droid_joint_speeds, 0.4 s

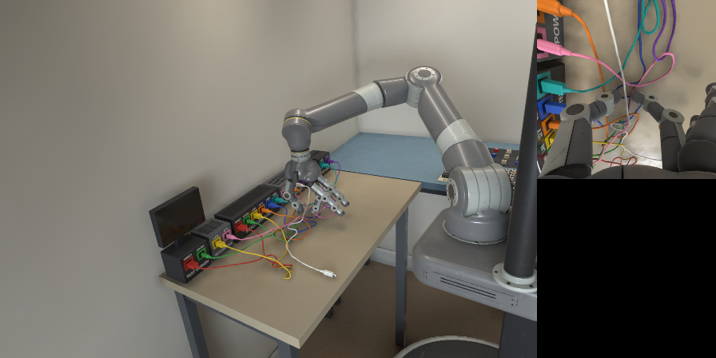R joints 54 61 88 110 -91 95 -171, 554 42 45, 0 0 -100, -96 -27 0, 16, tips 0 -21 176, 30 124 156, 0 19 178, -30 125 157. Torso joints 606. Base. Camera -143 940 653, 63 -67 -40, -76 -64 -13

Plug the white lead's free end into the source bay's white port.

[0.00, 0.00, 0.00, 0.00, 0.00, 0.00, 0.00, 0.97, 0.000, 0.012, 0.000, 0.000, 0.000, 0.000, 0.000, -0.018, -0.002, 0.000, 0.000, 0.000, 0.000, 0.000, 0.000, 0.000]
